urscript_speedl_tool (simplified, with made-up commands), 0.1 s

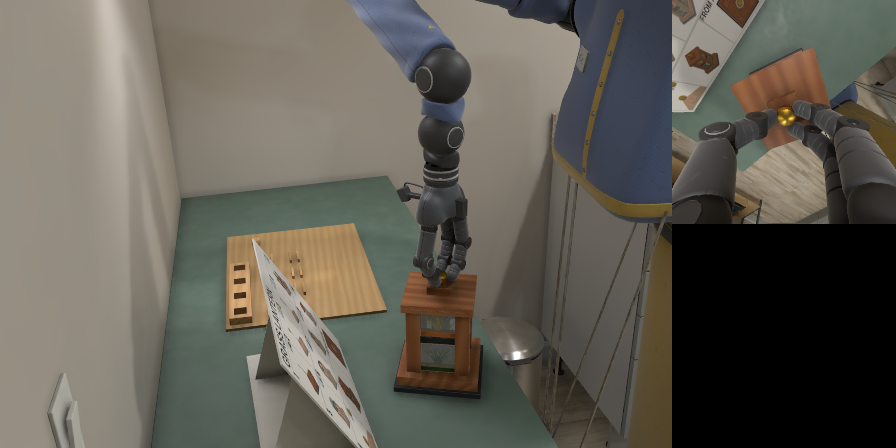R 153 630 1147, 0 100 -1, 64 1 77, 15, tips 0 -19 177, 15 20 178, -15 15 177. Base. Camera 850, -2 41 91, 100 6 0

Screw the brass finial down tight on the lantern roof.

speedl(in_tool([0.000, 0.000, 0.000, -0.07, -0.03, 0.99]), a=5)
rq_move(254)
set_thumb([0.000, 0.000, 0.000])
set_index([0.000, 0.000, 0.000])
set_middle([0.000, 0.000, 0.000])
set_base([0.000, 0.000, 0.00])
